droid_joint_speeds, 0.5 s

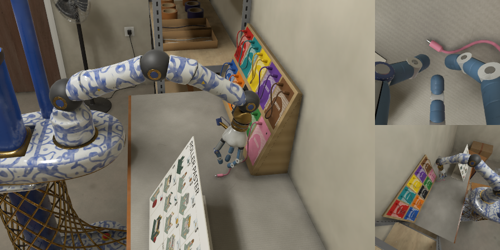R joints 17 61 14 62 -16 73 -4, 593 -113 74, -24 -1 -97, 97 2 -24, 22, tips 0 -19 147, 17 9 147, -16 9 147. Torso joints 585. Base. Camera 331 -1135 963, 10 81 -57, 99 -12 -1

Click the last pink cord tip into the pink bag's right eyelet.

[-0.09, 0.41, -0.05, -0.50, -0.01, 0.43, -0.04, 0.84, 0.000, 0.000, 0.000, 0.000, 0.000, 0.000, 0.000, 0.000, 0.000, 0.000, 0.000, 0.000, 0.000]
